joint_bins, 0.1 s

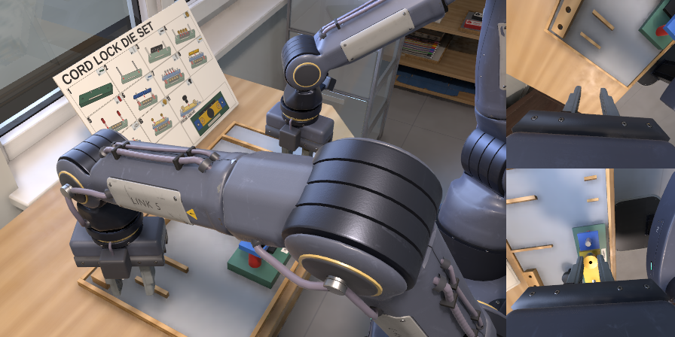R joints -46 26 -23 106 -10 59 124, 395 -71 134, 0 0 -100, -100 6 0, 25. L joints 5 22 4 87 -23 71 -55, 483 293 162, 0 0 -100, -87 -49 0, 35. Torso joints 425. Base. Camera 147 561 740, 35 -65 -67, -88 -47 0

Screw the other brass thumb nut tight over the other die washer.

121 130 118 128 134 127 167 2 128 128 128 128 128 128 128 82 128 128 128 128
